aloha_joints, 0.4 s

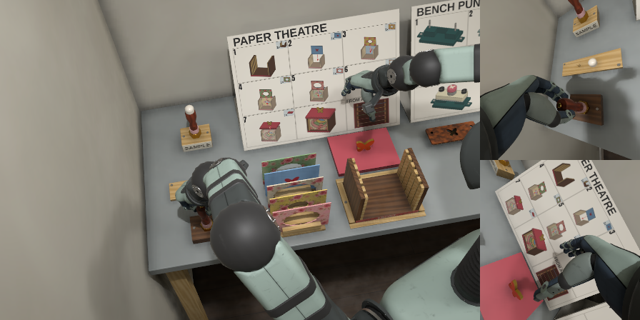R joints 150 28 38 111 46 -5 -14, 529 -182 954, 0 0 -100, 100 0 0, 81, tips 13 -10 103, 18 89 104, 3 90 105, -11 90 102. L joints 151 15 12 109 30 -15 7, 517 257 899, -17 -7 -98, -90 -39 18, 21, tips 13 -22 104, 20 -54 106, 5 -55 105, -8 -35 48. Torso joints 605. Base. Camera -28 397 1856, 52 -24 -82, -51 -86 -8
[2.640, 0.264, 0.215, 1.902, 0.523, -0.263, 0.127, 0.26, 0.013, -0.022, 0.104, 0.020, -0.054, 0.106, 0.005, -0.055, 0.105, -0.008, -0.035, 0.048, 2.610, 0.493, 0.667, 1.941, 0.799, -0.093, -0.248, 1.00, 0.013, -0.010, 0.103, 0.018, 0.089, 0.104, 0.003, 0.090, 0.105, -0.011, 0.090, 0.102, 0.605, 0.000, 0.000, 0.000]

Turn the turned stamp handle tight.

[2.638, 0.426, 0.090, 1.814, 0.128, -0.441, -0.774, 0.07, 0.014, -0.037, 0.100, 0.019, -0.046, 0.103, 0.005, -0.049, 0.102, -0.008, -0.035, 0.048, 2.610, 0.493, 0.667, 1.940, 0.799, -0.093, -0.248, 1.00, 0.013, -0.010, 0.103, 0.018, 0.089, 0.104, 0.003, 0.090, 0.105, -0.011, 0.090, 0.102, 0.605, 0.000, 0.000, 0.000]
